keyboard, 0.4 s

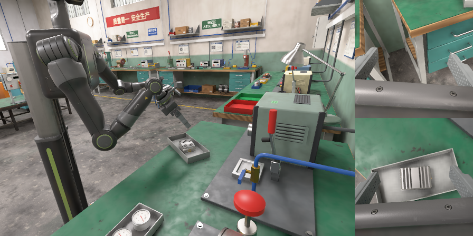R 10 307 807, 55 82 15, 25 0 -97, 110. L -51 328 1358, 62 37 -69, -78 21 -58, 110. Camera 445, -2 34 94, 100 6 0

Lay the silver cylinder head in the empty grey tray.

esc
